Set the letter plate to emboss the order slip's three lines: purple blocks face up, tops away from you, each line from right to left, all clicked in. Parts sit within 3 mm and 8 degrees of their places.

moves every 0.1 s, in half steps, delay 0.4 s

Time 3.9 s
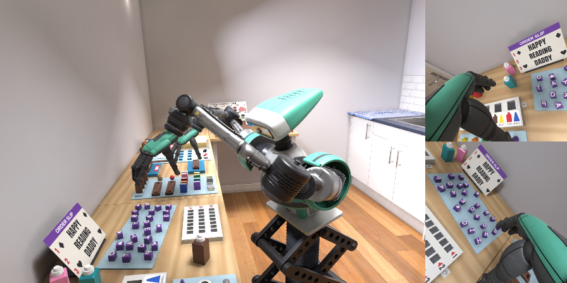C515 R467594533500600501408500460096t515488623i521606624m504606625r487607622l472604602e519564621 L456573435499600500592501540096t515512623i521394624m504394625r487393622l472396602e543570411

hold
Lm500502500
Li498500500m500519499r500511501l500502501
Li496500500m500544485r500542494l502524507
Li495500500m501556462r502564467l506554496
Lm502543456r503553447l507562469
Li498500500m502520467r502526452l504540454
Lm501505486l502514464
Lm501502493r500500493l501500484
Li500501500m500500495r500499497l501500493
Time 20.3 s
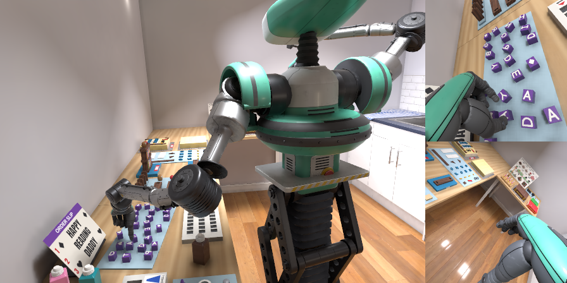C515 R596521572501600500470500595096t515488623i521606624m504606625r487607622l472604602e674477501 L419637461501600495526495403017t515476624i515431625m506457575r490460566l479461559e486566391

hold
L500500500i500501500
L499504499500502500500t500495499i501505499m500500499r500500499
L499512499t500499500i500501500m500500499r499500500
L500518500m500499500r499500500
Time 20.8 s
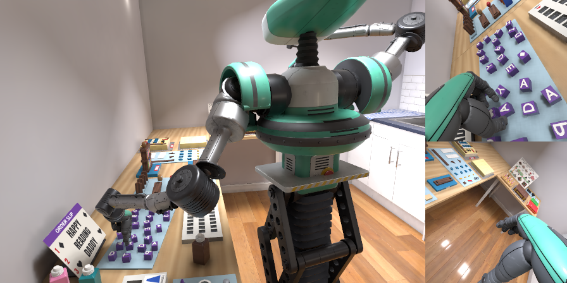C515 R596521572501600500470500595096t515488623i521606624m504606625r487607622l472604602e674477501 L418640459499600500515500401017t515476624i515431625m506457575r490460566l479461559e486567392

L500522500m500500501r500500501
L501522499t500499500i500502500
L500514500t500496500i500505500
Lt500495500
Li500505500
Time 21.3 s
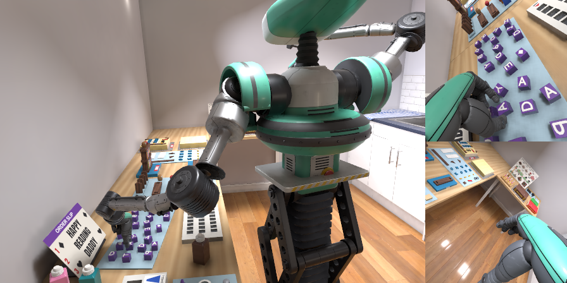C515 R596521572501600500470500595096t515488623i521606624m504606625r487607622l472604602e674477501 L417643459499600500514500401015t515474624i515432625m506456574r490460566l479461559e486569394

Lt500496500i500504500
Lt500499499i500503499r500500499
Lt500495499i501506498m500500498r500500498l500500499
Lt501491497i502510496m500500497r500500497l500500497
L500496500t501489497i502510497r500500497l501500497
L500480500t501488497m500500497r500500497
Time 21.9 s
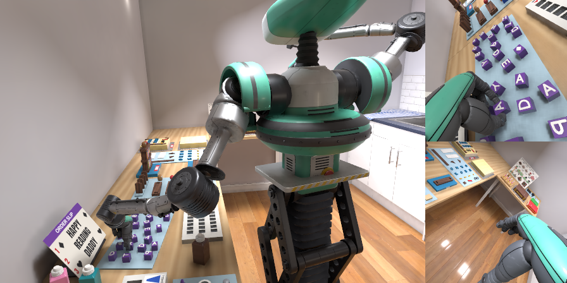C515 R596521572501600500470500595096t515488623i521606624m504606625r487607622l472604602e674477501 L417645459499600500514500401008t515470624i515437626m506457575r490460567l479461559e486569394

L501462501t501489497m500500497r500500497l501499498
L513454510i501510497m500500497r500500497l501499498
L527458524m500500497r500500497l500500498
L546470542501502499500m500500497r500500497l500500498
L564482557
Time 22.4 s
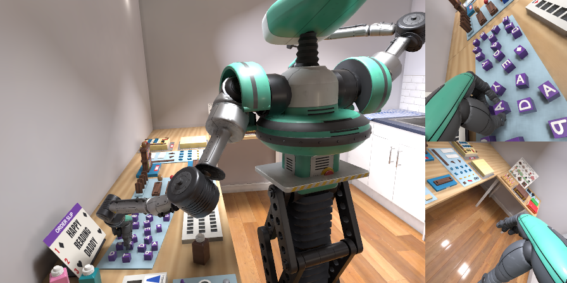C515 R596521572501600500470500595096t515488623i521606624m504606625r487607622l472604602e674477501 L417644459499600500514500401007t515469624i516439625m506457572r490460563l479461556e486569394

L580492570500504500500m500500497r500499498l500499498
L590498580500504500500
L593500582500504500500m500500497r500499498l500499498
L593500582501504499500
L593498582501504499500
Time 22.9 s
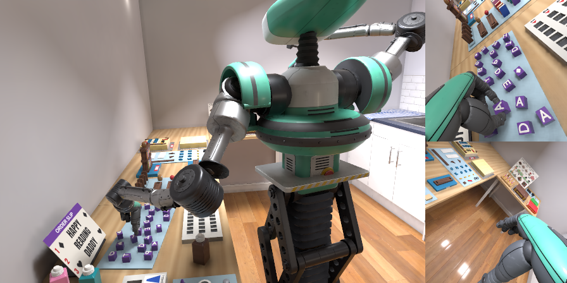C515 R596521572501600500470500595096t515488623i521606624m504606625r487607622l472604602e674477501 L429635469499600500513500401006t515469624i516438625m507456567r490460559l479460553e490567390

L591500584500504500500m500499499r499499499
L583506575500504500500
L571514564501504499500
L554522547r500498499
L537524531500502500500
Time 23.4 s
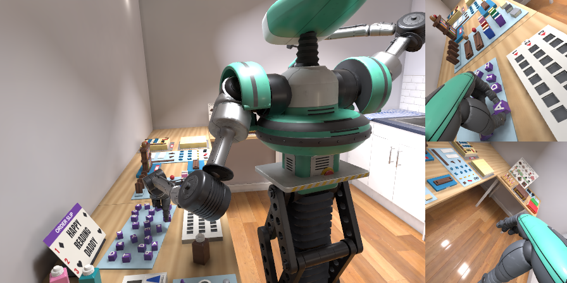C515 R596521572501600500470500595096t515488623i521606624m504606625r487607622l472604602e674477501 L453635490499600500509500400006t515469624i516438625m507456564r490459557l478459551e493573394

L517516514
L506506503
L500500500
hold
L500500500
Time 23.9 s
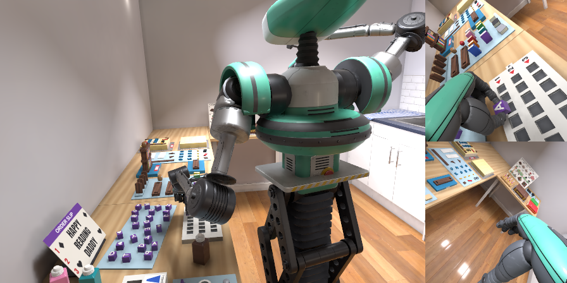C515 R596521572501600500470500595096t515488623i521606624m504606625r487607622l472604602e674477501 L467639503499600500507500400007t515469624i516438625m507455563r490457556l478459551e496579401

L500506500501500499500
L499514501501498499500
L499516501
L500514500
L499510499e509504503
L499508499
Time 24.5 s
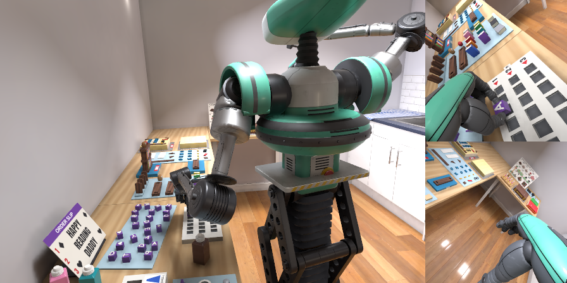C515 R596521572501600500470500595096t515488623i521606624m504606625r487607622l472604602e674477501 L468640503500600500507500400007t515469624i516438625m507455563r490457556l478459551e496579401

L500506500
hold
hold
hold
L500502500t503484495i503515495
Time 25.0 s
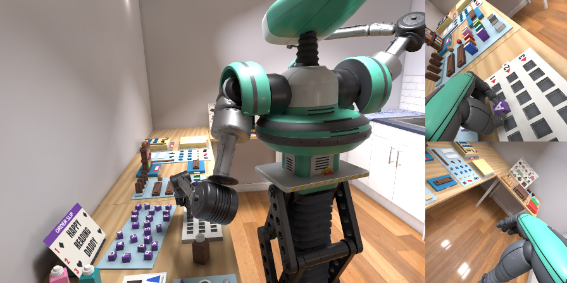C515 R596521572501600500470500595096t515488623i521606624m504606625r487607622l472604602e674477501 L468643504500600500508500400007t515469624i515438625m507455563r490457556l478459551e497580402

L500506500t503481494i503518494
L500512500i503519493
L501518499
L501522499500500500500i503518494
L500524497i503516494
L500526497t502482494i503517494
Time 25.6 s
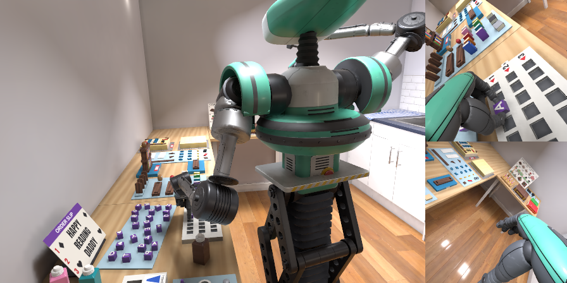C515 R596521572501600500470500595096t515488623i521606624m504606625r487607622l472604602e674477501 L468644504500600501508501400006t515468624i516439625m507455563r490457556l478459551e497581402

L501524499t501486496i502513496
L503514497t500495499i500504499
L501502496t500499500i499500500
L500496497i500501500
L500492497i501502500
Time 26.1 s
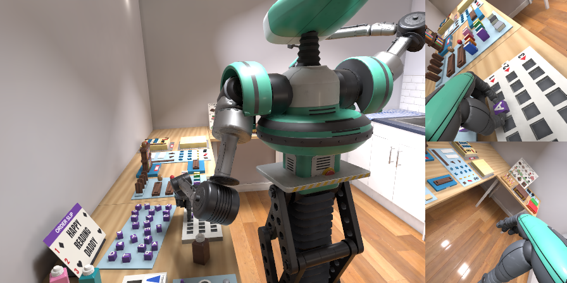C515 R596521571501600500470500595096t515488623i521606624m504606625r487607622l472604602e674477501 L468645504499600502508502400007t516470624i516440625m507455563r490457556l478459551e497581403

L501492499
L500494500
L500496500i500504499
hold
Lt501501499i500502498
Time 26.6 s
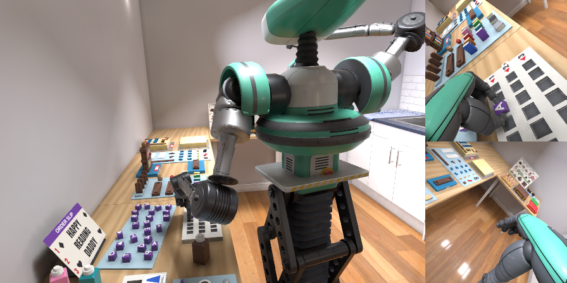C515 R595521572501600500470500595096t515488623i521606624m504606625r487607622l472604602e674477501 L468644504500600501508501400009t515470624i516437626m507455563r490457556l478459551e497580402

L500496500t500505499i500498498
L500490500t500505499i500497498
L501480499t500504500i500497499
L499470499t500503501i500495501m500501503r500501502l500501501
L487470493500498500500m500500506r500504503l500502505
L474476486500496500500i499496502m500502507r500502506l500501504
